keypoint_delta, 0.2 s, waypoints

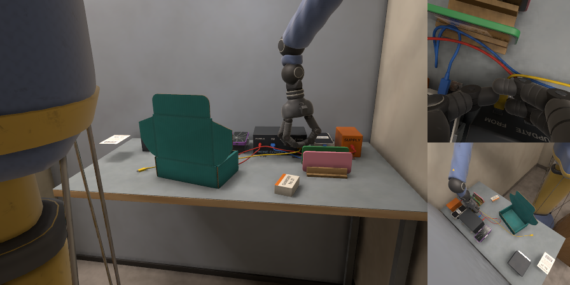R 303 350 985, 13 98 -12, -99 13 0, 0, tips 0 -11 160, 15 1 158, -15 19 162. Base. Camera 400, -1 31 95, 100 5 0

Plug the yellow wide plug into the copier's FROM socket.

R500501501504499501495501501t500508495i500498498m500487494 B500500500
